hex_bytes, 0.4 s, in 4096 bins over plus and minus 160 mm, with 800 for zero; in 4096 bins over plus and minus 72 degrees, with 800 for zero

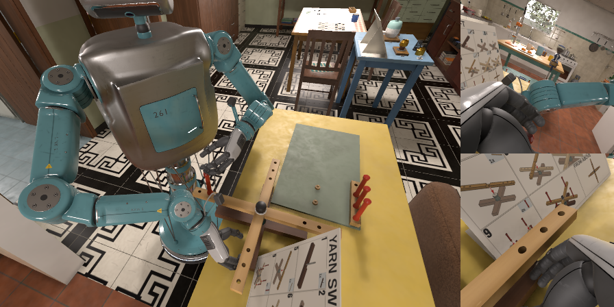R 4 638 279, 65 69 32, 8 35 -93, 39, tips 15 20 124, 21 74 125, 4 74 125. L -94 461 456, -90 41 -15, -17 0 99, 39, tips 15 -19 125, 21 -74 126, 4 -74 125. Base. Camera 678, -3 69 72, 100 4 0

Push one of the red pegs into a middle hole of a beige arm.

8008008008008008008C880080080080080080080080080076B8448AE80080080096D800800800800800800800800800800800800
